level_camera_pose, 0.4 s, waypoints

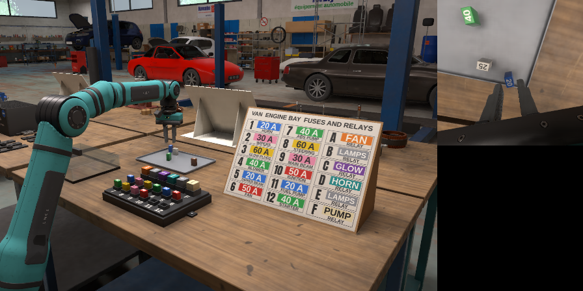R -218 422 1528, 0 100 0, -98 0 21, 24. Base. Camera 483, 0 28 96, 100 1 0
R445606632500600500402500521024 B500500500

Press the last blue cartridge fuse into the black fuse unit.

R446605632
